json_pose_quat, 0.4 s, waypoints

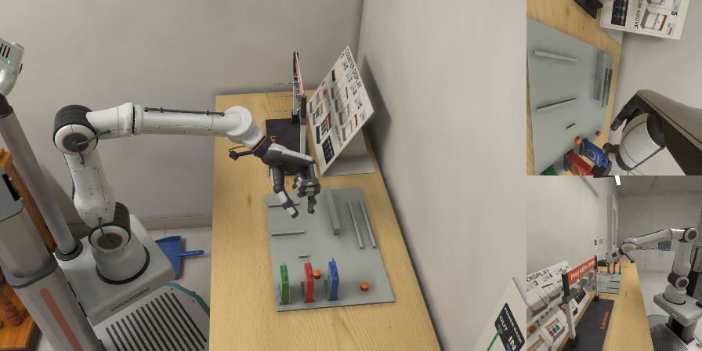R 501 -356 165, -26 -76 -60, 96 -16 -22, 17, tips 21 39 176, 21 93 178, 9 62 105, -14 57 94, -30 55 85. Base. Camera -112 -1056 1168, 42 60 -68, 80 -60 -3
{"arm": {"position": [0.501, -0.356, 0.165], "rotation": [0.206, 0.649, 0.615, -0.398], "gripper": 0.017, "thumb": [0.021, 0.039, 0.176], "index": [0.021, 0.093, 0.178], "middle": [0.009, 0.062, 0.105], "ring": [-0.014, 0.057, 0.094], "little": [-0.030, 0.055, 0.085]}, "base": [0.000, 0.000, 0.000]}

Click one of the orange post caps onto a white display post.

{"arm": {"position": [0.470, -0.449, 0.105], "rotation": [0.156, 0.814, 0.476, -0.294], "index": [0.021, 0.094, 0.178]}}
